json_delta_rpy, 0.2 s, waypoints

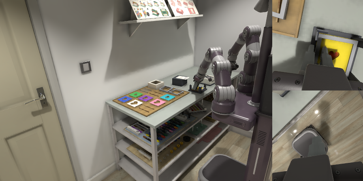R 270 -373 914, 9 -5 -99, -48 -88 -1, 0. L 456 -151 839, 33 3 -94, 8 -100 -1, 18. Base. Camera -347 1185 1445, 72 -58 -37, -65 -75 -8

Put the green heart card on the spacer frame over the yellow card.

{"right": {"position": {"x": -0.1, "y": 0.1, "z": 0.1}}, "left": {"position": {"x": -0.1, "y": -0.7, "z": 12.0}, "rotation": {"roll": -0.1, "pitch": 0.0, "yaw": 0.0}}}
